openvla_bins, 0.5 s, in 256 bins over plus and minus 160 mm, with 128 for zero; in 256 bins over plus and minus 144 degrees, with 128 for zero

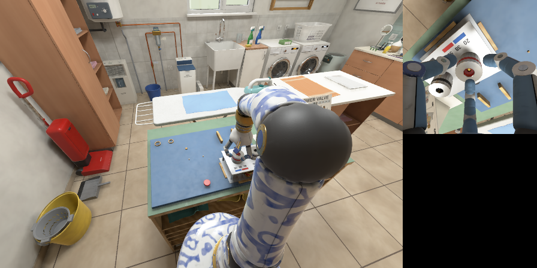R 159 87 664, 2 73 68, -60 -54 59, 45, tips 0 -30 146, 26 15 146, -26 15 146. Base. Camera 685, 0 -73 -68

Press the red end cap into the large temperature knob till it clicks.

52 170 116 128 119 120 80 128 126 129 132 131 130 123 130 130 128 128 128
